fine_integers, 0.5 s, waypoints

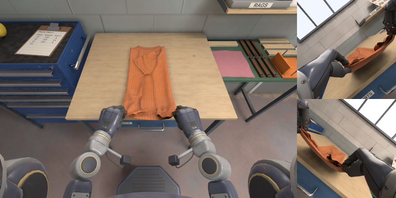R 350 -114 265, 60 15 -79, 76 20 61, 0, tips 16 39 125, 22 53 127, 5 51 126, -12 43 119, -28 49 109. L 352 104 266, 59 -16 -79, -76 21 -62, 0, tips 16 -39 125, 22 -54 127, 9 -52 127, -12 -47 122, -28 -48 110. Base. Head 0 57. Camera 99 0 776, 54 0 -84, 0 -100 0
35025,-11405,26508,16142,20924,7122,0,1598,3932,12478,2200,5322,12653,484,5074,12639,-1182,4311,11938,-2780,4872,10873,35152,10440,26593,-16055,21014,-7200,0,1641,-3902,12517,2195,-5425,12664,883,-5206,12686,-1230,-4722,12184,-2801,-4843,10963,0,0,0,-13,9985

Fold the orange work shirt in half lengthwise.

35234,-11471,27921,16436,21319,6760,0,2007,7687,10508,1832,2847,11485,517,3833,11952,-1179,4398,12027,-2764,4947,10917,35414,10525,28101,-16354,21359,-6800,0,2010,-7759,10388,1873,-2997,11497,465,-3749,11888,-1254,-4782,12173,-2791,-4927,10961,38,-12,1,-20,9963
